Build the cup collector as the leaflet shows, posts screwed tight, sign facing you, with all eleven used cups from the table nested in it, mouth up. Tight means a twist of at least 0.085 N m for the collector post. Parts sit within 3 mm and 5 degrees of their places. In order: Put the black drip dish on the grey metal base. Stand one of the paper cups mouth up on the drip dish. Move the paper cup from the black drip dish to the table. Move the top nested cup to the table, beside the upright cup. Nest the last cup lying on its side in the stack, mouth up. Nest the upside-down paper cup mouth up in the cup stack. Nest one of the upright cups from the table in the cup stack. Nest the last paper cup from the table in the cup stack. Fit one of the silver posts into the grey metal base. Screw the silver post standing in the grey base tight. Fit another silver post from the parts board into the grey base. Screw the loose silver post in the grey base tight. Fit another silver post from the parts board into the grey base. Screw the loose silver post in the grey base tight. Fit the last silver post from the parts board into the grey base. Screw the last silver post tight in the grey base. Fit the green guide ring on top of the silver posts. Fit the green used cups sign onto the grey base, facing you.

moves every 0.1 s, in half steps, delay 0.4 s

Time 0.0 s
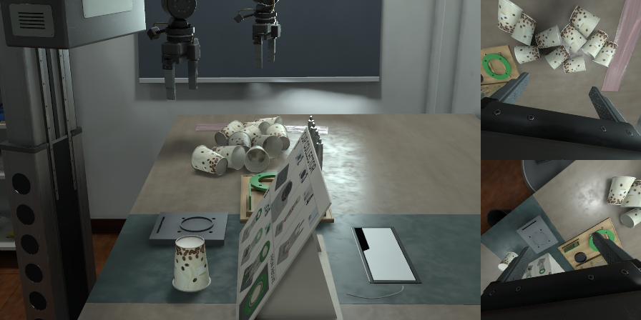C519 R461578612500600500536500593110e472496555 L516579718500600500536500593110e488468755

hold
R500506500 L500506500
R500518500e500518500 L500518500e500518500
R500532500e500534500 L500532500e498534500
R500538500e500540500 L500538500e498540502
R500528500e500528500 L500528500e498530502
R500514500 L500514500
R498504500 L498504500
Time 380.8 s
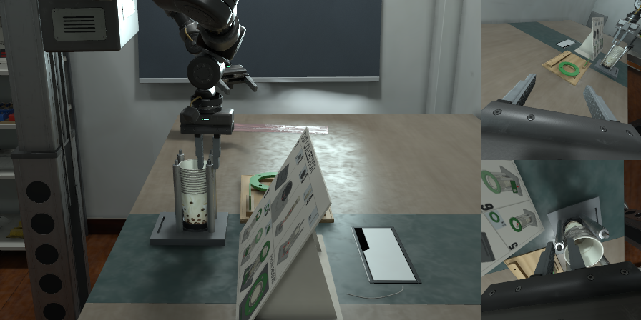C519 R478608562499600500400499501024e485510509 L498599718543531415411498454088e430524791

R500500500500382500500e500500498
R500500500500380500500
R500500500500382500500
R500500500500382500500e502498502
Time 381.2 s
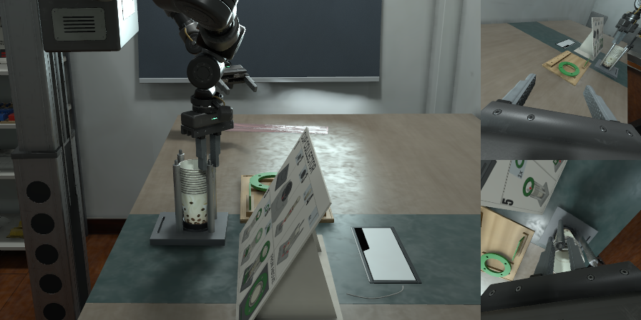C519 R478608562500600500432500426024e484510509 L498599718543531415411498454088e430524791

R500500498500382500500
R500498500500380500500
R500498500500382500500
R500500500500382500500e501498496
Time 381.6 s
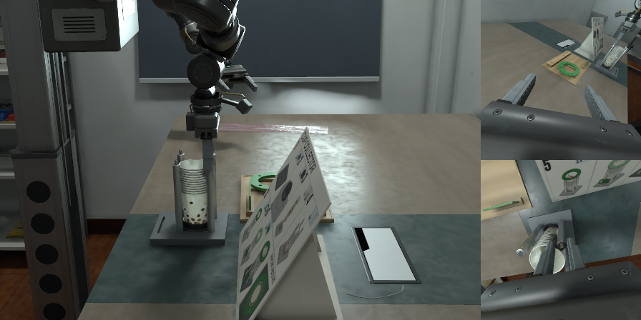C519 R478608562500600500509500400024e484511509 L498599718543531415411498454088e430524791

R500500500500382500500
R500500500500380500500
R500498500500380500500
R500500500500380500500e498500498
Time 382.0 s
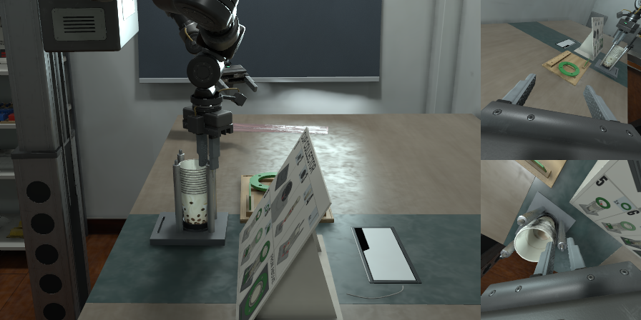C519 R478608562500600500585500448024e484511509 L498599718543531415411498454088e430524791

R500500500500382500500
R500500500500382500500
R498500500500380500500e498500498
R500498500500388500500
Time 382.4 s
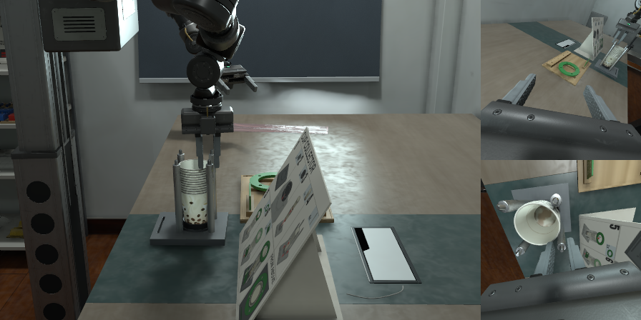C519 R478608562500600500598500519024e484511509 L498599718543531415411498454088e430524791

R500498500500428500500
R500498500500470502500
hold
R500500500500500500476
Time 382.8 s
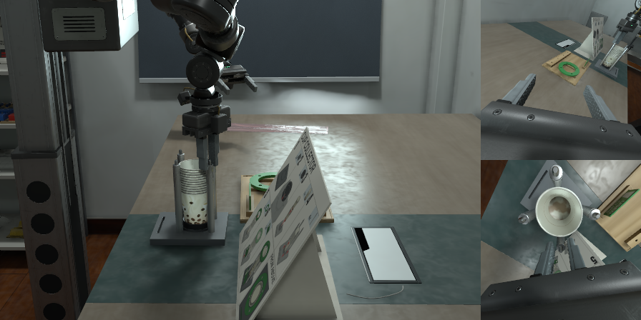C519 R478608562501600500544500590024e484511508 L498600718543531415411498454088e430524791

hold
hold
hold
hold
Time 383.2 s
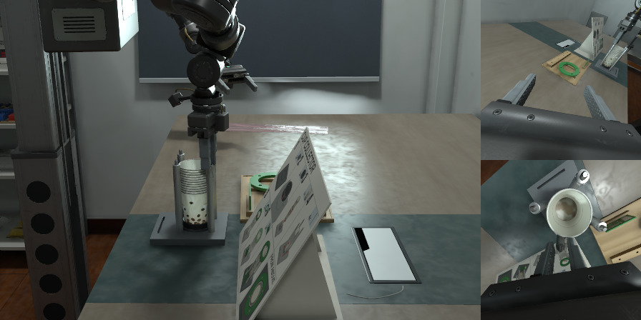C519 R478608562500600500532500595024e484511508 L498599718543531415411498454088e430524791

hold
hold
hold
R502502502500544500500
R502502500500586500500e502498502
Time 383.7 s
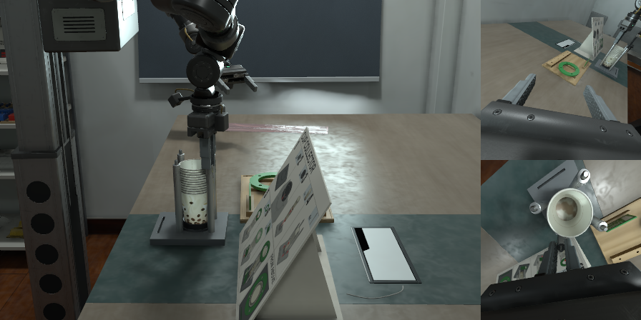C519 R478608562500600500532500595015e484511508 L498599718543531415411498454088e430524791

R500502500500610500500
R500504500500610500500
R500504500500610500500e502500502
R500506500500610500500
R498506500500612500500
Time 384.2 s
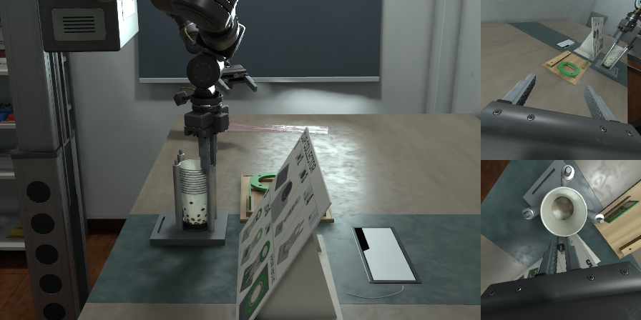C519 R478608562500600500557500582015e484511508 L498599718543531415411498454088e430524791

R498506498500612500500
R496508499500612500500e502502500
R496508499500610500500e502502500
R496508499500610500500e502502500
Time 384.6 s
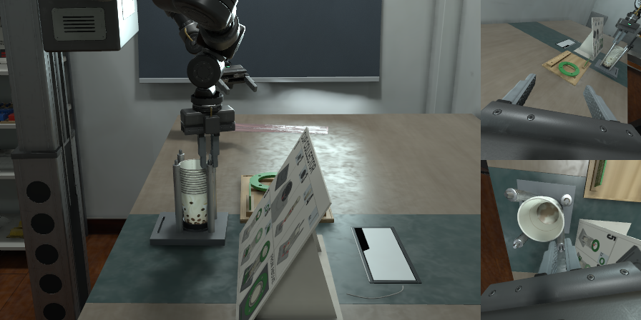C519 R479608562500600500598500519015e484510509 L498599718543531415411498454088e430524791

R494508499500610500500e500506500
R494508499500612500500e500506500
R494508501500612500500e502506500
R494508501500612502500e502508502
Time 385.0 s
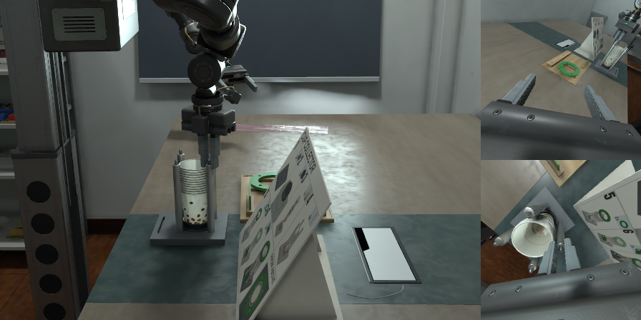C519 R479608562500600500578500437015e484510509 L498600718543531415411498454088e430524791

R493508503502610502500e500506500
R493508503502612502500e500504498
R493508503502612502500e500504500
R493508505502612502500e500506500
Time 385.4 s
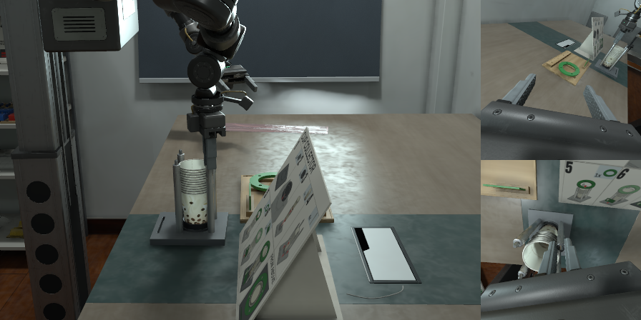C519 R479608562501600500520500402015e484510509 L498600718543531415411498454088e430524791

R495506503502612500500e498506500
R497506504502612500500
R498506502500606502500
R498506500500570502500
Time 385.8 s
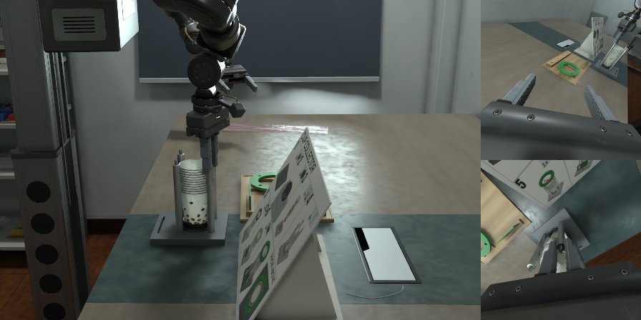C519 R479608562500600500447500415015e484510509 L498599718543531415411498454088e430524791

hold
hold
hold
R498504498500502500515
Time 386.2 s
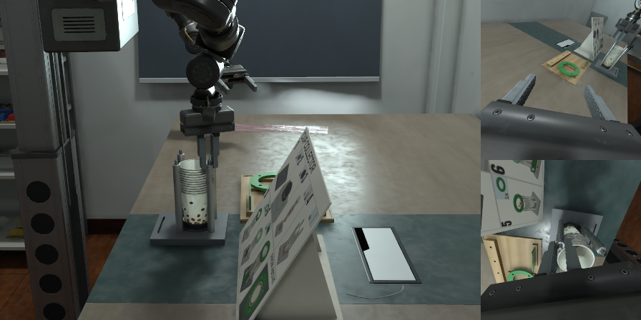C519 R479608563500600500402500482015e484510509 L498599718543531415411498454088e430524791

R498504498500502500509
hold
hold
R498500500500476500500
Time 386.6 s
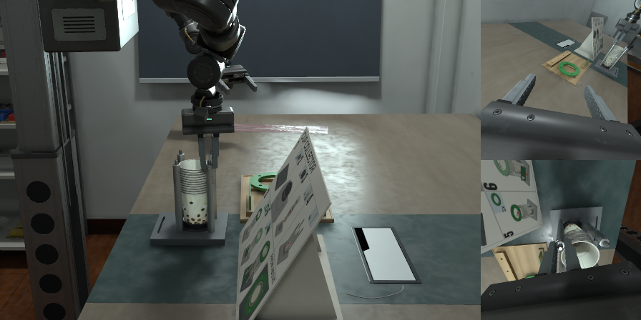C519 R479608563500600500401500488015e484510509 L498599718543531415411498454088e430524791

R498500500500436500500e500498500
R500498500500406500500
R500498500500396500500
R500500500500394500500e500500500
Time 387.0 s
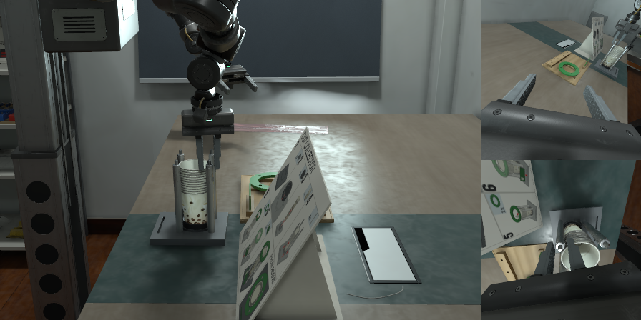C519 R478609562500600500401500488024e484511509 L498599718543531415411498454088e430524791

R500500500500394500500
R500498500500392500500
R498498500500392500500e500498500
R500498500500392500500
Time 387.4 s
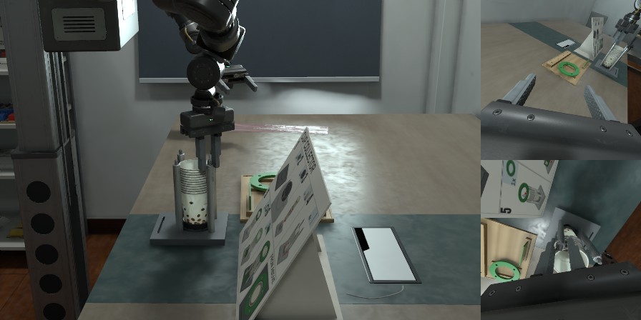C519 R478609562500600500422500438024e484511509 L498599718543531415411498454088e430524791

R500498500500394500500
R500498500500392500500
R500500498500394500500e500498502
R500500498500392500500
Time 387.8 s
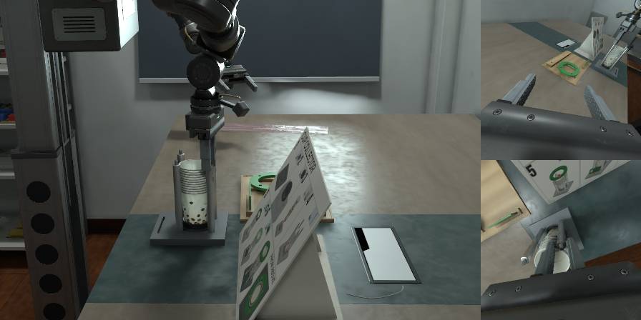C519 R478608562500600500485500401024e484511509 L498599718543531415411498454088e430524791

R500498500500394500500
R500498500500394500500
R500498500500394500500e500498500
R500500500500416500500
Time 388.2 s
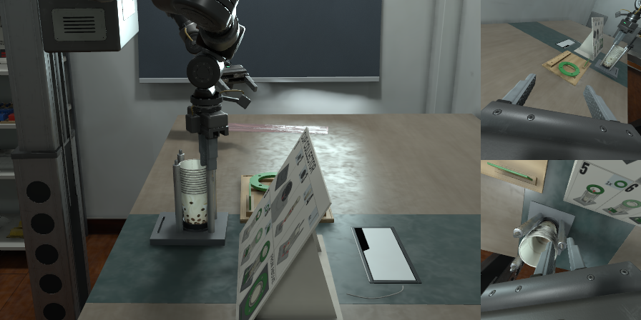C519 R478608562500600500557500418024e484511509 L498599718543531415411498454088e430524791

R500500500500456500500
R500500500500486500500
hold
R500500500500500500476
